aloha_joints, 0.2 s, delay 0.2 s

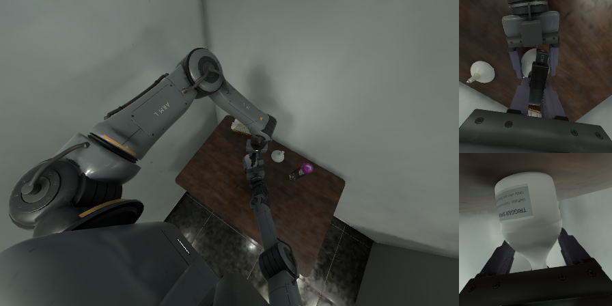R joints 28 -7 -83 25 21 26 44, 502 154 866, 58 78 -23, -80 59 -1, 76. L joints 91 15 -137 82 -43 7 -163, 502 151 963, 0 0 -100, -61 79 0, 24. Torso joints 625. Base. Camera 200 39 1733, 26 25 -93, 70 -72 0
[1.582, 0.259, -2.390, 1.425, -0.759, 0.123, -2.842, 0.25, 0.482, -0.130, -1.456, 0.443, 0.368, 0.456, 0.764, 0.80, 0.625, 0.000, 0.000, 0.000]

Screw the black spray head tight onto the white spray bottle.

[1.580, 0.257, -2.394, 1.424, -0.759, 0.122, -2.847, 0.10, 0.487, -0.119, -1.467, 0.449, 0.354, 0.460, 0.768, 1.00, 0.625, 0.000, 0.000, 0.000]
